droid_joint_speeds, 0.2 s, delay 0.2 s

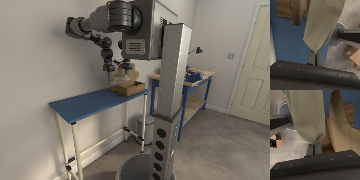R joints 93 20 -119 128 -69 -13 118, 369 -184 179, -1 -7 -100, 97 -23 1, 2. L joints 88 2 -108 104 -67 -6 87, 413 -7 179, -3 -10 -99, -97 23 0, 3. Torso joints 923. Base. Camera -338 739 431, 53 -79 -31, -83 -56 3

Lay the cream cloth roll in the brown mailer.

[0.00, 0.00, 0.00, 0.00, 0.00, 0.00, 0.00, 1.00, 0.00, 0.00, 0.00, 0.00, 0.00, 0.00, 0.00, 1.00, 0.000, 0.000, 0.000, -0.06]
